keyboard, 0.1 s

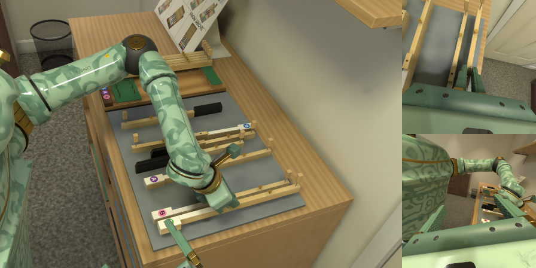R -41 573 318, -52 7 85, 78 -38 50, 110. L 149 735 551, 56 80 22, 37 0 -93, 11. Base. Camera 814, 7 69 72, 99 -10 0

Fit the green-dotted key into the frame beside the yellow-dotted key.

L> a4 r18 w9 x11
